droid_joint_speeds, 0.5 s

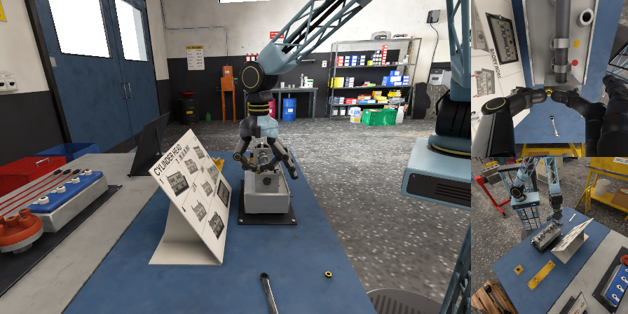R joints -82 40 -60 112 43 54 149, 536 359 174, 0 0 -100, -86 -52 0, 6, tips 0 -16 158, 30 105 171, 0 12 160, -30 105 171. Torso joints 548. Base. Camera 150 944 465, 60 -73 -33, -78 -62 -3

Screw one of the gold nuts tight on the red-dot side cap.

[0.23, -0.20, 0.36, 0.00, -0.32, -0.15, -1.24, 0.92, 0.000, -0.015, 0.004, 0.000, 0.020, -0.012, 0.000, 0.015, 0.002, 0.000, 0.020, -0.012, 0.000, 0.000, 0.000, 0.000]
